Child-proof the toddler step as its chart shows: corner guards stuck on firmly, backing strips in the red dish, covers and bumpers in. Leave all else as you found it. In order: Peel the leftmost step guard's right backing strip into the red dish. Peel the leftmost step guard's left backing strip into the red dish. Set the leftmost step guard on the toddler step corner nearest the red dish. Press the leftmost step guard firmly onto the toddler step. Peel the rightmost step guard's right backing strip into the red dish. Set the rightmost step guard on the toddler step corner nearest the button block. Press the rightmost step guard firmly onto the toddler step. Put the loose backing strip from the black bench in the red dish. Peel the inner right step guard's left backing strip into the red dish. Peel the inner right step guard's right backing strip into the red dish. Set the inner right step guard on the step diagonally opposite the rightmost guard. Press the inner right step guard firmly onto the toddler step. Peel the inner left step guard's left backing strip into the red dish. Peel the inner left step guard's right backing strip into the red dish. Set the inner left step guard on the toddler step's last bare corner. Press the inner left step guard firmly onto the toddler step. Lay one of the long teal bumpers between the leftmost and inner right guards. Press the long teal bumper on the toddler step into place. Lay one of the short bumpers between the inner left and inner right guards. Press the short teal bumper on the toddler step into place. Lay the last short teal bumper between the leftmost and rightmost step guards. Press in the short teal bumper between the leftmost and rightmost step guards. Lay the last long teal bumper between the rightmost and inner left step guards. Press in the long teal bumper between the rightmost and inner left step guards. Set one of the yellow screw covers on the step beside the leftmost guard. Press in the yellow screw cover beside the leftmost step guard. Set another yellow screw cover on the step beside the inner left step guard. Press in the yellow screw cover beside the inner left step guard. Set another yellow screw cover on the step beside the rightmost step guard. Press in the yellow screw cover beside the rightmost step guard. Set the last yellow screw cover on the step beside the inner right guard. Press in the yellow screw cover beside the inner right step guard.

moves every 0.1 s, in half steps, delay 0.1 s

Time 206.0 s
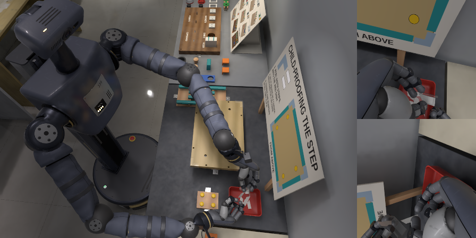C558 R538727299563476574562572470001t517535607i519558608m506544574r490540566l478539560e413704281 L544717306494572431410466473012t516466624i523440625m505440625r490457556l478458550e494672408

R500498500
hold
hold
hold
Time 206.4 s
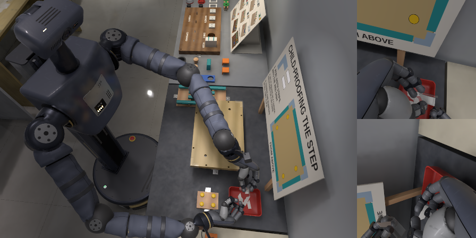C558 R538727299564476573562572469001t517535607i519558608m506544574r490540566l478539560e414704281 L544717306494572431410466473012t516466624i523440625m505440625r490457556l478458550e494672408

Lt501484495i498511496m500507497
hold
hold
hold
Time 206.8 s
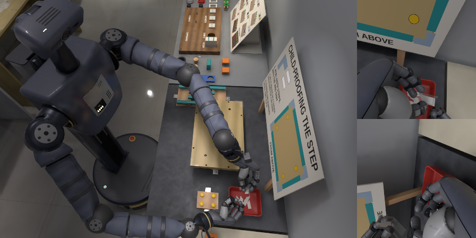C558 R538727299564476573562572469001t517535607i519558608m506544574r490540566l478539560e414704281 L544717306494572431410466473012t515467624i523440625m505440625r490457556l478458550e494672408

hold
hold
hold
hold
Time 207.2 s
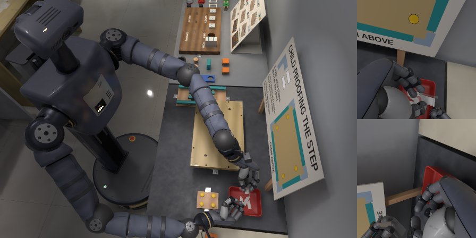C558 R538727299564476573562572469001t517535607i519558608m506544574r490540566l478539560e414704281 L544717306494572431410466473012t515467624i523440625m505440625r490457556l478458550e494672408

hold
hold
hold
hold
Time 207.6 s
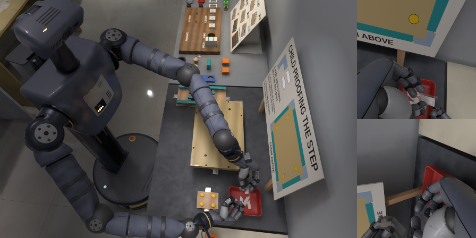C558 R538727299564476573562572469001t517535607i519558608m506544574r490540566l478539560e414704281 L544717306494572431410466473012t515467624i523440625m505440625r490457556l478458550e494672408

hold
hold
hold
hold
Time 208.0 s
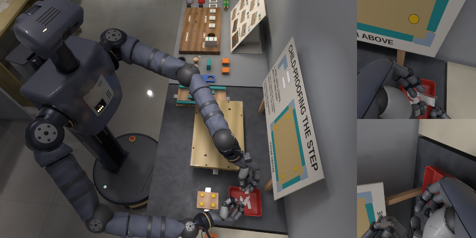C558 R538727299564476573562572469001t517535607i519558608m506544574r490540566l478539560e414704281 L544717306494572431410466473012t515467624i523440625m505440625r490457556l478458550e494672408

hold
hold
hold
hold
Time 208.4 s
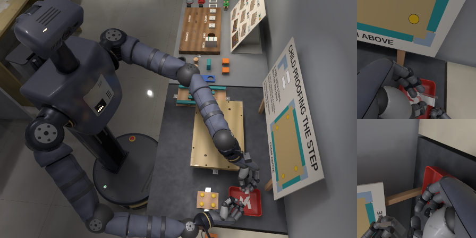C558 R538727299564476573562572469001t517535607i519558608m506544574r490540566l478539560e414704281 L544717306494572431410466473012t515467624i523440625m505440625r490457556l478458550e494672408

hold
hold
hold
hold
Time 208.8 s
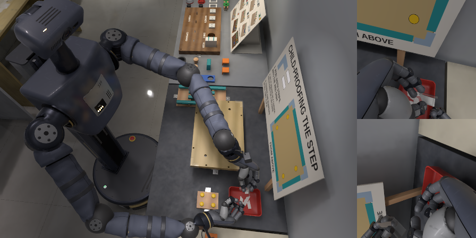C558 R538727299564476573562572469001t517535607i519558608m506544574r490540566l478539560e414704281 L544717306494572431410466473012t515467624i523440625m505440625r490457556l478458550e494672408

hold
hold
hold
hold
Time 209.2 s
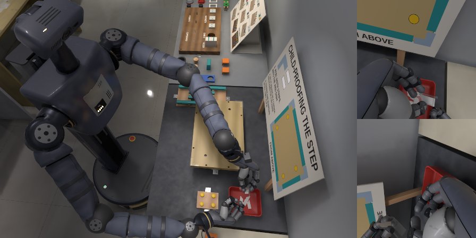C558 R538727299564476573562572469001t517535607i519558608m506544574r490540566l478539560e414704281 L544717306494572431410466473012t515467624i523440625m505440625r490457556l478458550e494672408

R503478503500498500500
R509454508501496502500e508464477
R514438510499494502500
R514438510499494504500
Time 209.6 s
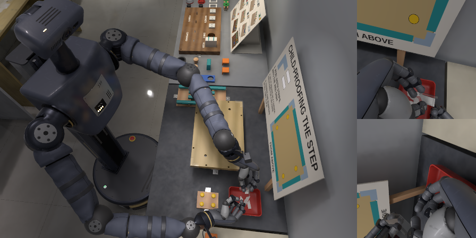C558 R539721300562476575562573471001t517535607i519558608m506544574r490540566l478539560e415698277 L544717306494572431410466473012t515467624i523440625m505440625r490457556l478458550e494672408

R518462511
R519488509500498500500
R515504508
R506504500
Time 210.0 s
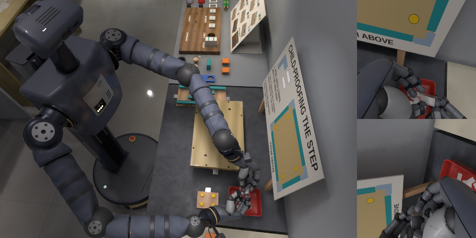C558 R542715302561478576562573472001t517535607i519558608m506544574r490540566l478539560e418695277 L544717306494572431410466473012t515467624i523440625m505440625r490457556l478458550e494672408

R501504496
R498504494
R501506496
R501508496
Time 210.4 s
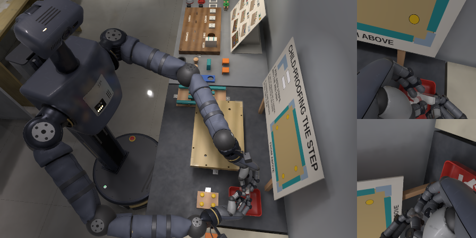C558 R543716301561477576562573472001t517535607i519558608m506544574r490540566l478539560e419696278 L544717306494572431410466473012t516466624i523440625m505439625r490457556l478458550e494672408

R501508496t501502499 Lt500484495m501507497
R498506494
R489500493t500501500
R481496491
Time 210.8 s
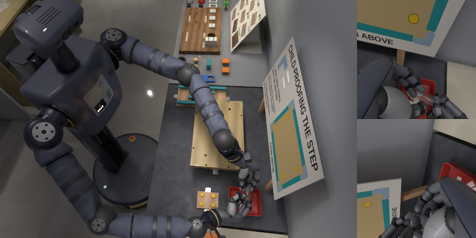C558 R543717300561477576562573472000t518536606i519558608m506544574r490540566l478539560e419696279 L544717306494572431410466473012t514467624i523440625m506439625r490457556l478458550e494672408

R477512492
R478534496
R485550500t500499500
R494552500
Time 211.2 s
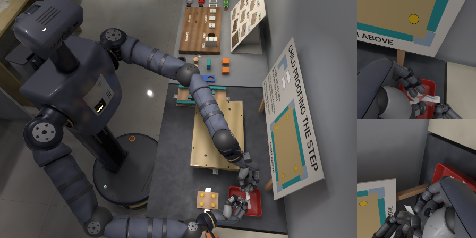C558 R538722298561478576562573472000t518536606i519558608m506544574r490540566l478539560e415700278 L544717306494572431410466473012t514467624i523440625m506439625r490457556l478458550e494672408

R498534501
Lt503483494
hold
hold
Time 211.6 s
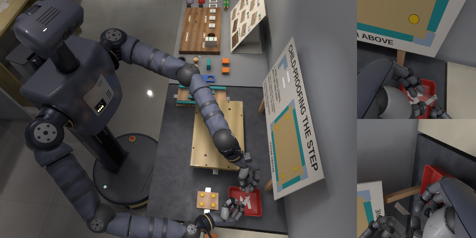C558 R538728298561477576562573472001t517535606i519558608m506544574r490540566l478539560e415703281 L544717306494572431410466473012t514467624i523440625m506439625r490457556l478458550e494672408

hold
hold
R501498502
hold
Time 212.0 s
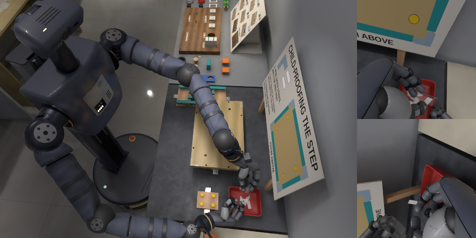C558 R538727298561477576562573472001t517535606i519558608m506544574r490540566l478539560e415702281 L544717306494572431410466473012t514466624i523440625m506439625r490457556l478458550e494672408

hold
hold
hold
hold
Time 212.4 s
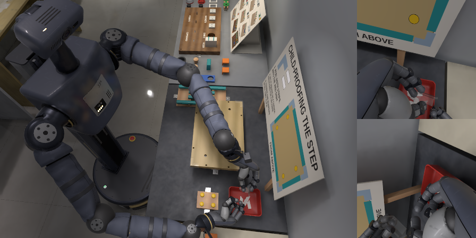C558 R538727299561477576562573472001t517535606i519558608m506544574r490540566l478539560e415702281 L544717306494572431410466473012t514466624i523440625m506439625r490457556l478458550e494672408

hold
hold
hold
hold
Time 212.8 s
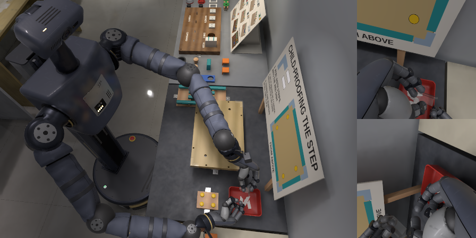C558 R538727299561477576562573472001t517535606i519558608m506544574r490540566l478539560e415702281 L544717306494572431410466473012t514466624i523440625m506439625r490457556l478458550e494672408

hold
hold
Lt504483494
hold
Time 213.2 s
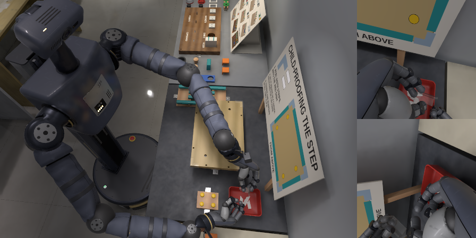C558 R538727299561477576562573472001t517535606i519558608m506544574r490540566l478539560e415702281 L544717306494572431410466473012t514466624i523440625m506439625r490457556l478458550e494672408

hold
hold
hold
hold
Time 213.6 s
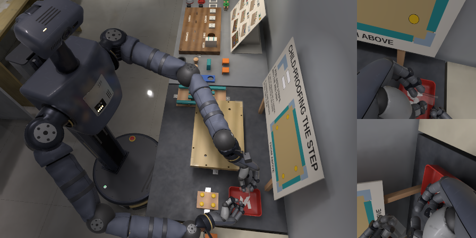C558 R538727299561477576562573472001t517535606i519558608m506544574r490540566l478539560e415702281 L544717306494572431410466473012t515466624i523440625m506439625r490457556l478458550e494672408

hold
hold
hold
hold
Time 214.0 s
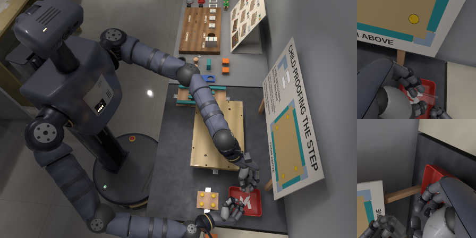C558 R538727299561477576562573472001t517535606i519558608m506544574r490540566l478539560e415702281 L544717306494572431410466473012t516466624i523440625m506439625r490457556l478458550e494672408

hold
hold
hold
hold
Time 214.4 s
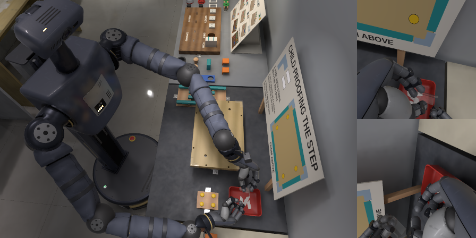C558 R538727299561477576562573472001t517535606i519558608m506544574r490540566l478539560e415702281 L544717306494572431410466473012t516466624i523440625m506439625r490457556l478458550e494672408

hold
hold
hold
hold
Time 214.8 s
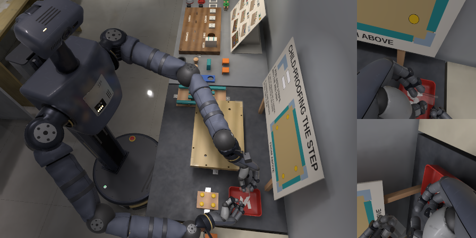C558 R538727299561477576562573472001t517535606i519558608m506544574r490540566l478539560e415702281 L544717306494572431410466473012t516466624i523440625m506439625r490457556l478458550e494672408

hold
hold
hold
hold
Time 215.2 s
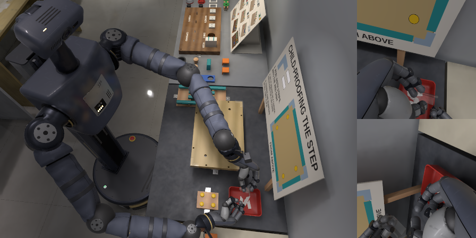C558 R538727299561477576562573472001t517535606i519558608m506544574r490540566l478539560e415702281 L544717306494572431410466473012t516466624i523440625m506439625r490457556l478458550e494672408

hold
hold
R479492500493492496500 L496490520509510495500
R455482503481482491500 L492480542520524492500t501484494
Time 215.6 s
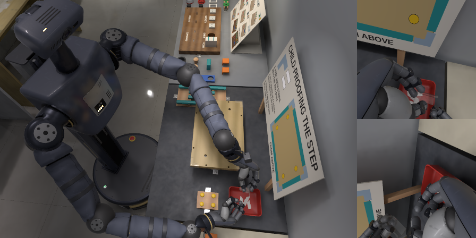C558 R538727299561477576562573472001t517535606i519558608m506544574r490540566l478539560e415702281 L544717306494572431410466473012t516466624i523440625m506439625r490457556l478458550e494672408

R431468521463470482500e450480455 L485478561533542486500
R417456544449458476500 L477484570543558483500
R412454554441452472500 L475490575547566483500
R416458553437450473500 L474494573550568485500e514462546
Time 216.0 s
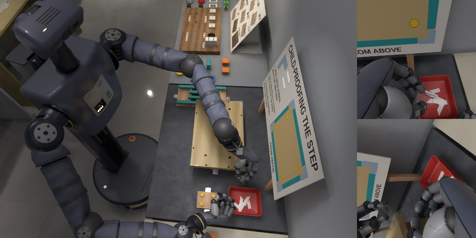C558 R521721305538496593578555470001t517535606i519558608m506544574r490540566l478539560e403697270 L540714321483588456402480498012t515466624i523440625m506439625r490457556l478458550e500666420

R420466547435452474500 L474496571550570485500e511464536
R424472538435454472500 L474496571548572487500e509466535
R429478526434454474500 L474498571545574490500
R433482514432456475500 L474498571544574493500
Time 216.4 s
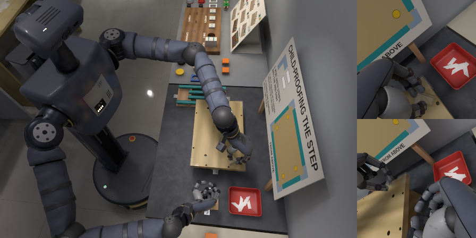C558 R506716314512532594593529479001t517535606i519558608m506544574r490540566l478539560e398689264 L535714335481598494408484536012t515466624i523440625m506439625r490457556l478458550e501660426

R442482501432458477500 L476498570544574495500
R447484491430460477500 L476498572542576495500
R456480478428462478500e486446481 L476496570540576500500e502478529
R461476470429464480500 L477496570539576503500e500476527
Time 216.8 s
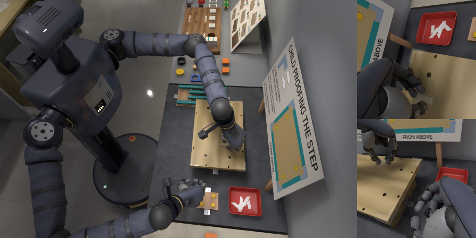C558 R492714314495574568600506501001t517535606i519558608m506544574r490540566l478539560e393680259 L530713352494594533438470573012t515466624i523440625m506439625r490457556l478458550e502656433

R469470461428468482500 L477496570537578503500
R477470453430472484500 L477498568535580506500
R486474456441478487500 L479496567532580509500
R492484467458484492500 L478496565531580513500
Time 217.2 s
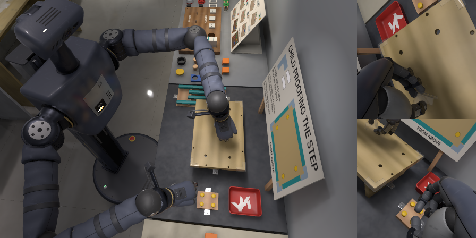C558 R485709304497598520597499524001t517535606i519558608m506544574r490540566l478539560e391670256 L526712368518582554485448584012t515466624i523440625m506439625r490457556l478458550e503652439

R495492485478492496500 L478496565529580514500e498490534
L480496563526580517500e497486537
R500500500 L480496563523580520500t503484495i498510496m500508496
L479498561522580523500
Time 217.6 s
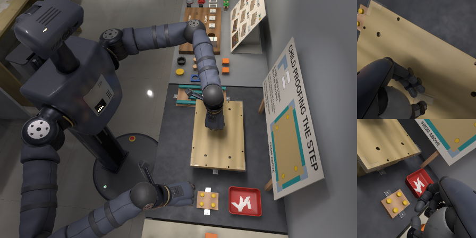C558 R484707298500600500595500531001t517535606i519558608m506544574r490540566l478539560e390667255 L523711382542574553536433565012t515466624i523440625m506439625r490457556l478458550e502650447

L478498559518580524500
L478498557516580526500
L478500557513578529500
L477502555512578532500e490500543
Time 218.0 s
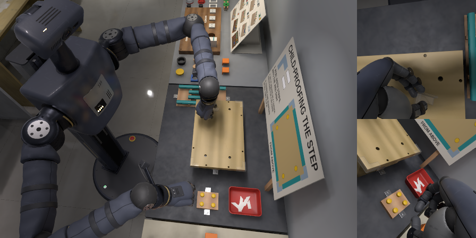C558 R484707298500600500595500531001t517535606i519558608m506544574r490540566l478539560e390667255 L518710393556576533574436522012t516467624i523440625m506439625r490457556l478458550e501651456

L477502553509578535500e488496543
L476504551505578536500
L476506551501576537500
L475506549500576540500
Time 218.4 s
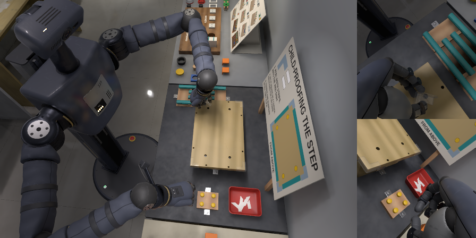C558 R484707298500600500595500531001t517535606i519558608m506544574r490540566l478539560e390667255 L513711404547588507585457471012t516467624i523440625m506440625r490457556l478458550e498651466

L471512549496574543500
L472518544494570542500e485508534
L480524536494556533500
L484526524495538525500
